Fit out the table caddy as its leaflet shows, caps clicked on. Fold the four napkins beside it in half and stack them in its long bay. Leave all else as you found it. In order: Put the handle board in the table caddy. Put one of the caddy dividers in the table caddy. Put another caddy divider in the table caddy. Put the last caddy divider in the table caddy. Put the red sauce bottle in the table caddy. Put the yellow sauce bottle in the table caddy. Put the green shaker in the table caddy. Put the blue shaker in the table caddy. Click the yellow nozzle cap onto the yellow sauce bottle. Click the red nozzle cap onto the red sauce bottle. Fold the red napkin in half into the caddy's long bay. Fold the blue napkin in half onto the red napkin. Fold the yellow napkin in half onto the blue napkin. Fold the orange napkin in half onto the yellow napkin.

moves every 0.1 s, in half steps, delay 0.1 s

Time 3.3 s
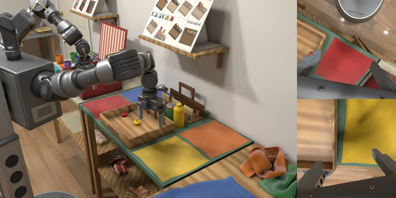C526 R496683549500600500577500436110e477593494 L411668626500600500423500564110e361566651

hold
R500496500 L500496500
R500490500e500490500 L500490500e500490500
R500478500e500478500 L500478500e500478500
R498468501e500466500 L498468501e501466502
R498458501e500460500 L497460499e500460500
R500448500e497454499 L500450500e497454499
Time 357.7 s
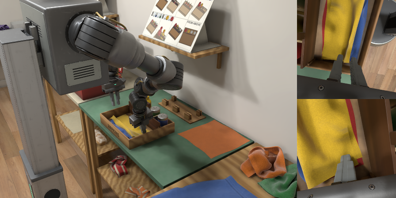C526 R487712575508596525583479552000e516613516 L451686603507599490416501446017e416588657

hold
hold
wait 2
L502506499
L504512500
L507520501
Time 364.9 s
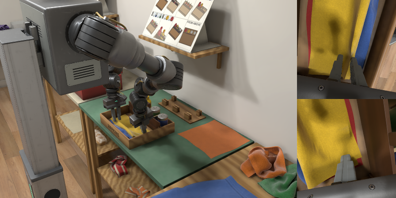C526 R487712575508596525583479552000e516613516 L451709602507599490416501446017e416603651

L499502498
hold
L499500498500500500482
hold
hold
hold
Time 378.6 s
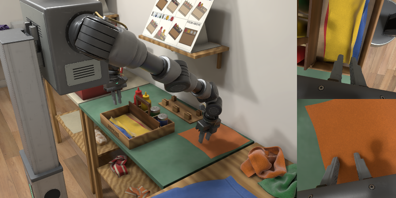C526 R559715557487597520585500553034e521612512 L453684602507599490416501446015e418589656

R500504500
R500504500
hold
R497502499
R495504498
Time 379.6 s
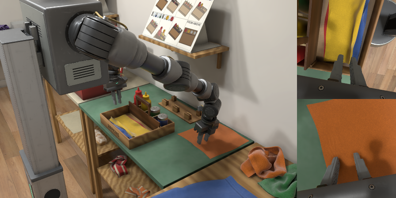C526 R556716555488597521585499553033e525611509 L453684602507599490416501446015e418589656

R467504477
R470504477
R468504478
R466502479
R469502480
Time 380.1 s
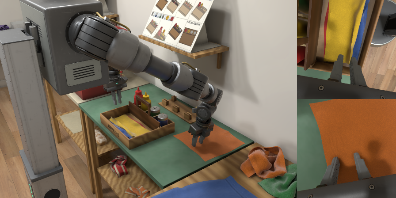C526 R549716550488597520585500553033e534613492 L453684602507599490416501446015e418589656

R472504481
R472504481
R471504479
R469504480
R469504480
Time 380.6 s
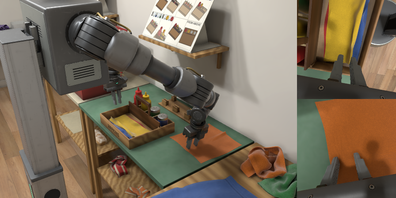C526 R542716546488597521585500553033e536614482 L453684602507599490416501446015e418589656

R469504480
R471504479
R471504479
R471504479
R468504478
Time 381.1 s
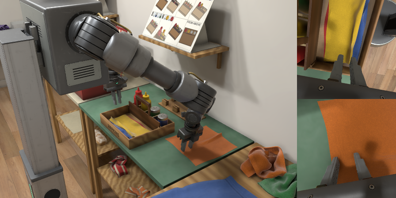C526 R535716541488597521585500553033e536616475 L453684602507599490416501446015e418589656

R469504480
R469504480
R471504479
R471504479
R469504480
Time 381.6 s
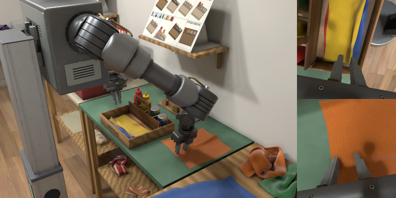C526 R528716537487597521585500553033e536618468 L453684602507599490416501446015e418589656

R469504480
R469504480
R471504479
R470504477
R471504479
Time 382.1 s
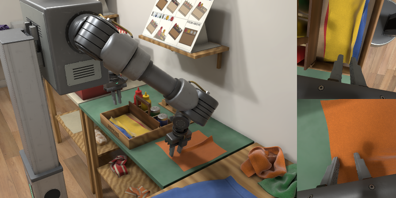C526 R521716532488597521585500553033e535620463 L453684602507599490416501446015e418589656

R469504480
R471504479
R470504477
R468504478
R472504481
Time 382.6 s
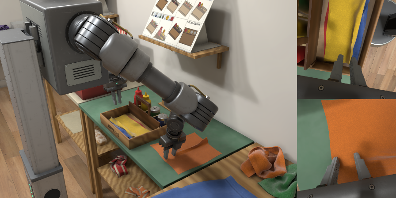C526 R514716528487597521585500553033e534621458 L453684602507599490416501446015e418589656

R477504483
R482504487
R485504490
R489504492
R493504495
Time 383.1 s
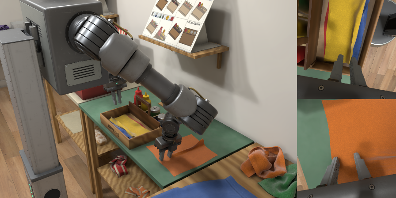C526 R511716525487597521585500553033e533622455 L453684602507599490416501446015e418589656

hold
hold
R496498497 L505498493
R498492496 L514496484
R504482498 L524494473
R506472499497500499500 L531494465501500502500
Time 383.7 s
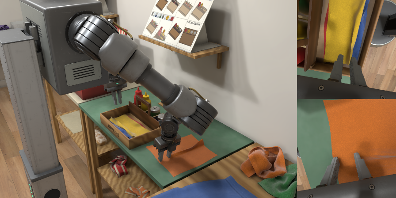C526 R510714525487597520585500553034e534621455 L455684600507599490416501446015e422590654

R509468500 L538492457e571498471
R513464500 L543490450501502502503
R518466495 L548492450
R521468493497500499500 L551496450501500502500
R525470491 L554500453
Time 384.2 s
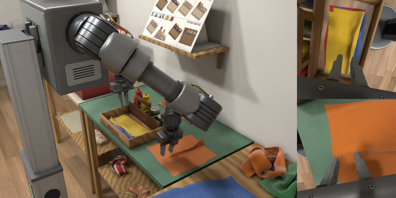C526 R513706524488597519585500553034e538617454 L466682588506599491415500447018e441590645

R528472492 L556500457500500500505
R530474493499500498500 L557502458
R529474491 L556502457500500500503
R529474491497498499500 L554502457
R531474490 L556502457502500499503
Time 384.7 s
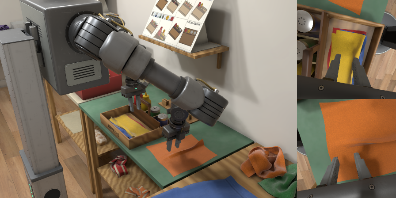C526 R521699522489598518585500553034e541611452 L480682577505599491415499447026e455591634

R531474490 L556502457
R531474490499500498500 L556502457501500502503
R531476490 L557502458
R533478489497500499500 L557502458
R535482488 L556508461
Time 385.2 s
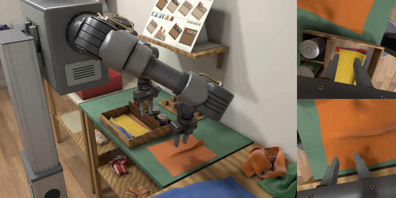C526 R529692519490598516584500554034e544606450 L495683566504600492415499447032e466592619

R535484488 L558514465
R536486487499500498500 L559518466
R535488486 L558518469
R532488488 L553518472
R527488490 L546516476
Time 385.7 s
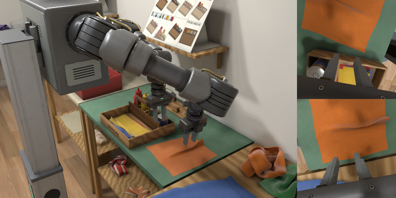C526 R538689516490598515584500554034e546602447 L510687557504600492415499447032e474593605

R520492494 L534512482
R514494497497502499500 L521506489
L511502494
R500498500 L504500498
hold
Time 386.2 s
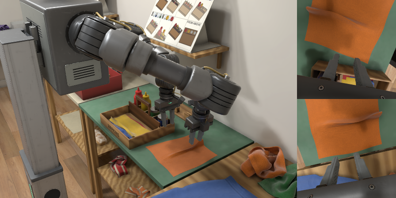C526 R542687515490599514585501553034e547600447 L517689553504600492415499447032e476594598

hold
R500506500 L500506500502502499500
R499514503 L503512501
R497522504 L505520502500504500500
R497528506e496508509 L508526502500506500500
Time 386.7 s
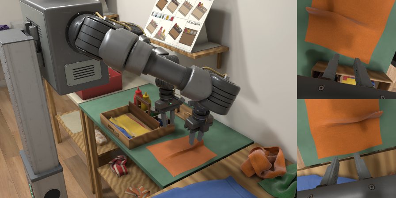C526 R542689515490599514585501553034e546601448 L517691553504600492415500447032e476595597

R497536506500498500500 L507532501500508500500
R498540508 L509536500500508500500
R497544506 L510540502500510500500
R495544507 L512538501499510498500
R495544507 L509540500499508498500
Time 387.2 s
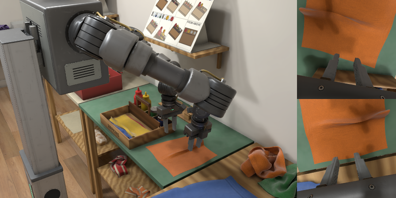C526 R541699516490599514584501554034e544606452 L520700553503600492411499454032e476599590

R497542506 L507540501500508500500
R497544506 L507540501500506500500
R497542504 L507540501500506500500
R496540502 L504536500
R499532503 L502530499
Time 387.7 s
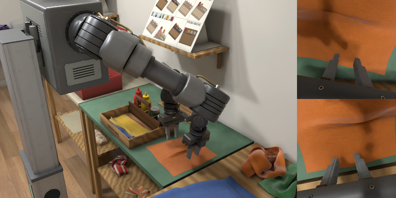C526 R540710518490599514584501554034e541612455 L522710554503600491408499460032e475605580

R498524501 L501522502
R498516501 L500516500502502499500
R498508501 L500508500
hold
hold
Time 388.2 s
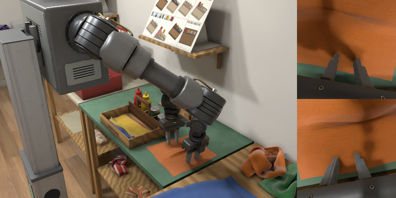C526 R540715518490599514584501554034e539614457 L522715554503600492408500461032e474608576

R500500500
hold
L500502500
R500502500 L500504500
hold
R498504501 L500502500
L500504500
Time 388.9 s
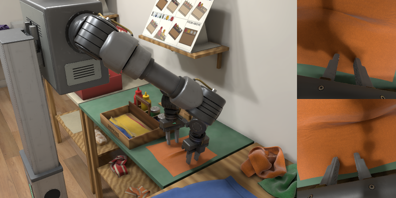C526 R540715518490599514584501554034e539614457 L522715554503600492408500461032e474608575

R498502501 L500504500
R500502500 L500504500
L500504500
L496504500500498500500
R500504500 L492504502500494500500
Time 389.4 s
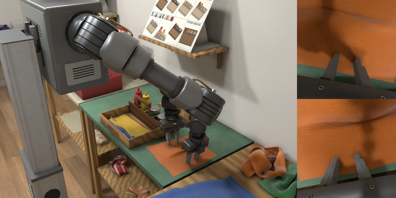C526 R540716518490599514584500554034e539615457 L522716554503600492408500461033e473609574

L491504505498492501500
L489504506498494501500
R500502500 L488506507500494500500
L488506507501492502500
L486504508499492503500
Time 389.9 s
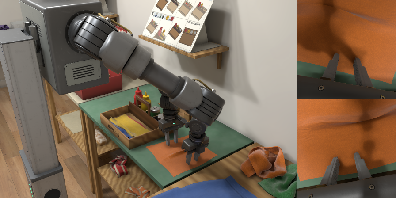C526 R540716518490599514584500554034e539615457 L521716554505600492410501455032e473609579

L486504508501494502500
L486504508501494502500
L488504507501494502500
L488504507498494501500
L488504507500492500500
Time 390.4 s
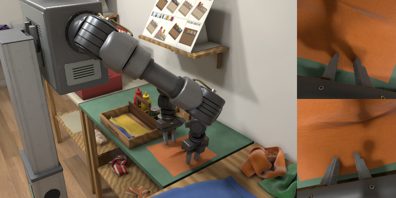C526 R540716518490599514584500554034e539615457 L518716555505600492413500451032e472609584

L488506507501492502500
L487506505501494502500
L489504506
hold
hold
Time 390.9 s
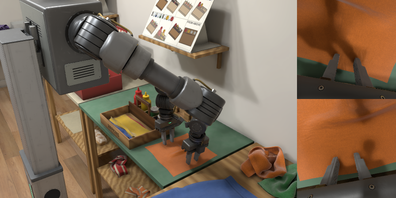C526 R540716518490599514584500554034e539615457 L517716556505600492415500447032e471609587

hold
hold
L496498502
L499494503
L509490500501502502500
L520492494501506502500
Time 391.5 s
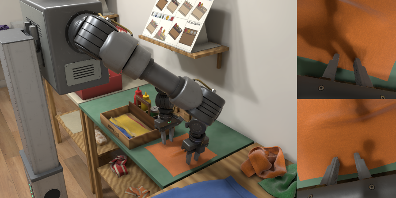C526 R540716518490599514584501554034e539615457 L517715556504600493415500447032e472609586

L523498492501510502500
L521502493500512500500
L512506498
L504508500
hold
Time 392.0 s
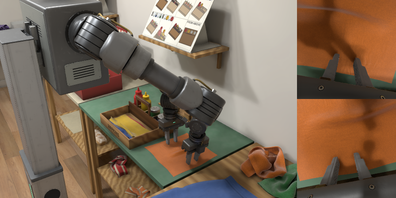C526 R540716518490599514584501554034e539615457 L521715555503600492412499453032e473609578

hold
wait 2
L501502502
hold
L500502500
L501502497
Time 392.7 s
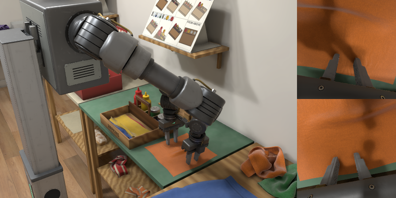C526 R540716518490599514584501554034e539615457 L521716555504600492412500453032e473609577

hold
L499504498
hold
L498502501
L493502504498496501500
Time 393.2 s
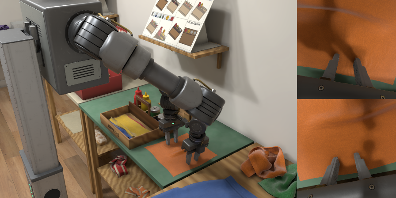C526 R540716518490599514584500554034e539615457 L521716555504600493412500453033e473609577

L489502506498492501500
L486502508500492500500
L487502509501492502500
L487502509501492502500
L489502506500494500500
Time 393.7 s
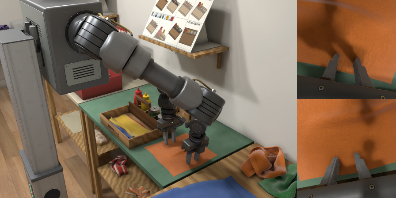C526 R540716518490599514584500554034e539615457 L519716556504600493415500447033e472609583

L493502504500496500500
hold
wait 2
R500504500 L499504503
L499506503
hold
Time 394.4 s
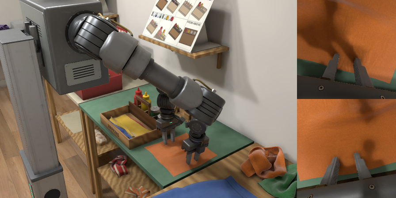C526 R540716518490599514584500554034e539615457 L518716556505600493416500446032e472609584

hold
R499506503
hold
hold
R500504500500498500493 L499506503500500500494
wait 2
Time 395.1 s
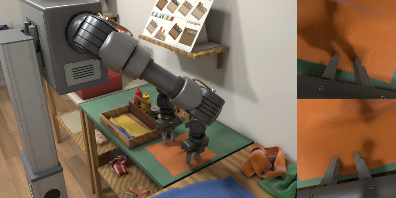C526 R540716518491599514584500555034e539615457 L518716556505600493416500446032e472609585

R500506500501500502504
R500506500501500502494 L498506501499500503493
hold
R500504500
L498506501500500500500
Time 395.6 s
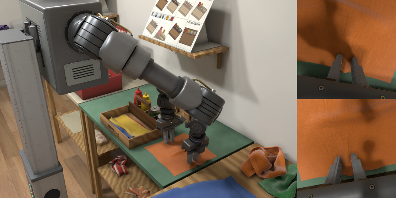C526 R540716518490598514584500555022e539615457 L518716557504600493416500446021e472609584

R500506500500500500493 L498506501500500500494
hold
R498506501500500500494 L497506499498500501494
hold
R500504500
